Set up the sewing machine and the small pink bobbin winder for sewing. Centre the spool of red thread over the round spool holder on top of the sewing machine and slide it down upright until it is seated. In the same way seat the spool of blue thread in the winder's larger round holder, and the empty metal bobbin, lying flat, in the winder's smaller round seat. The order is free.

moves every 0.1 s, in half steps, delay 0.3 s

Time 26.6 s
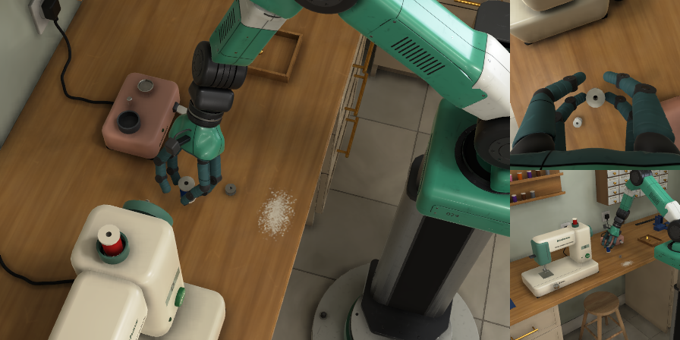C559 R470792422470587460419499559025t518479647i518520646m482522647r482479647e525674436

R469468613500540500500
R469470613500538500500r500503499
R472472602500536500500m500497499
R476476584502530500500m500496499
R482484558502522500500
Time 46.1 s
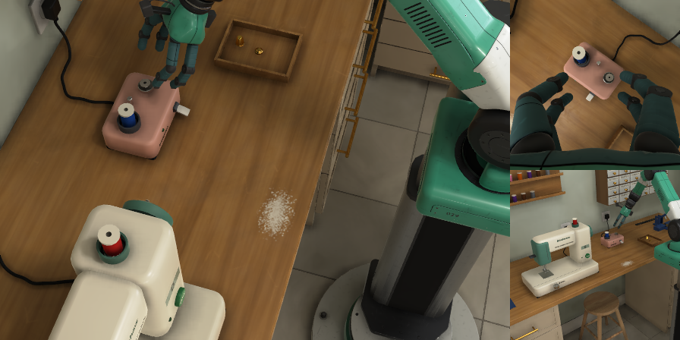C559 R459773475453587484466499594075t518453647i518545647m482545647r482455647e539668454

R511508495t500498500
R505504497t500499500
R504502499
hold
hold
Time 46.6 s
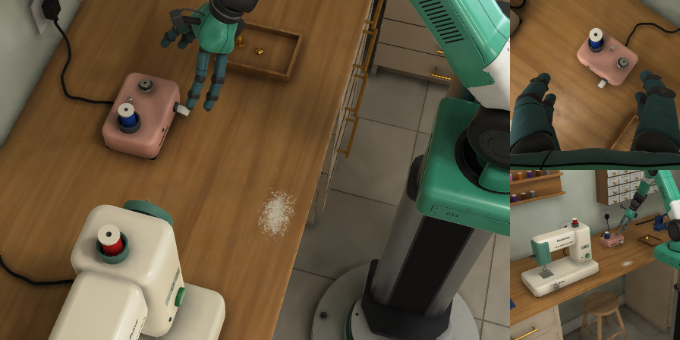C559 R472772469453587483466500594126t518426646i518574647m482575646r482425646e544662452

hold
hold
hold
hold
hold
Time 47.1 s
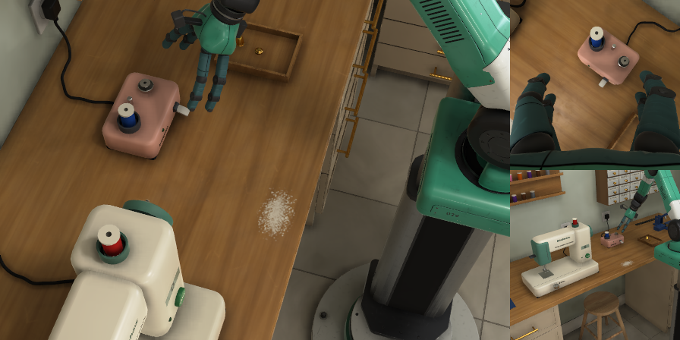C559 R472773469454587483466500594126t518426646i518574647m482575646r482425646e544662452

hold
hold
hold
hold
hold
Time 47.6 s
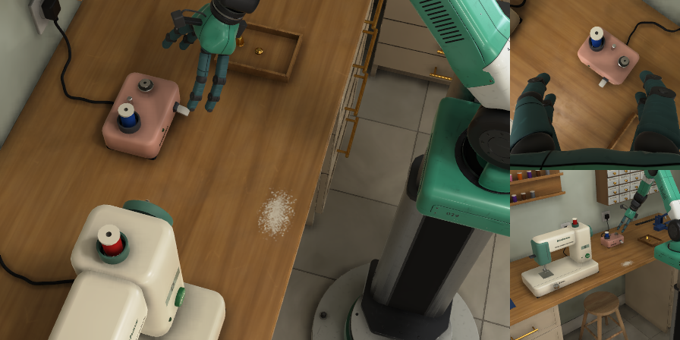C559 R472773469454587483466500594126t518426646i518574647m482575646r482425646e544662452

done
